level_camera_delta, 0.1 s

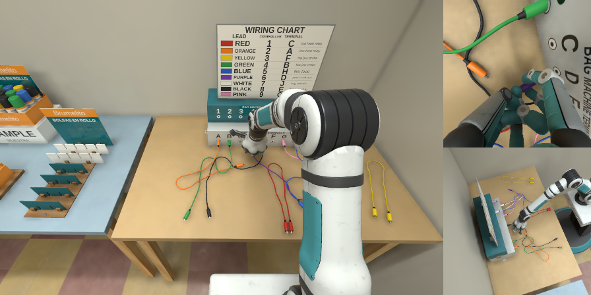R 139 681 640, 2 96 26, 97 -8 23, 23, tips 0 24 108, 25 -8 145, 14 18 145, 5 -10 126, 23 9 79. Base. Head 0 45. Camera 1557, 0 71 71, 100 0 0

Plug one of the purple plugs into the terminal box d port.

R515489490509490500510t500504492i501501500m504501500r506494488l497498513
